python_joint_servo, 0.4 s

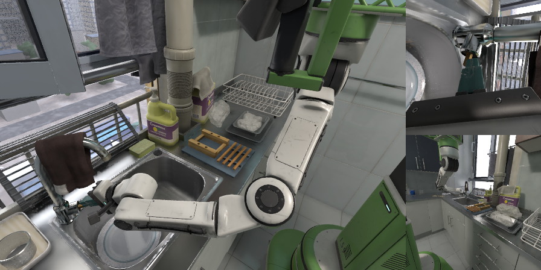R joints -84 58 94 71 -65 -16 94, 913 344 225, 87 10 -49, 48 7 87, 0. Torso joints 468. Base. Camera 463 623 780, 24 -79 -57, -94 -32 6
arm.servo_j([-1.466, 1.015, 1.636, 1.248, -1.128, -0.287, 1.646])
arm.gripper.move(0.000)
torso.move(0.468)
base.move(0.000, 0.000, 0.000)

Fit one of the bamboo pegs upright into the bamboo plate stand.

arm.servo_j([-1.666, 0.990, 1.628, 1.508, -0.978, -0.438, 1.550])
